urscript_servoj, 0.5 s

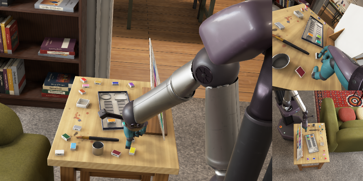R joints -34 18 -16 122 -56 30 102, 480 57 26, 1 0 -100, 81 -58 1, 22, tips 17 21 106, 17 73 108, 7 44 75, -10 41 66, -21 39 60. Torso joints 545. Base. Camera -326 554 818, 72 -45 -52, -48 -87 9
servoj([-0.5848, 0.3084, -0.2826, 2.1216, -0.9848, 0.5232, 1.7822])
rq_move(198)
set_thumb([0.017, 0.021, 0.106])
set_index([0.017, 0.073, 0.108])
set_middle([0.007, 0.044, 0.075])
set_ring([-0.010, 0.041, 0.066])
set_little([-0.021, 0.039, 0.060])
set_torso([0.545])
set_base([0.000, 0.000, 0.0000])

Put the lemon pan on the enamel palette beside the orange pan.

servoj([-0.6410, 0.2754, -0.2868, 2.1920, -0.9942, 0.5784, 1.8959])
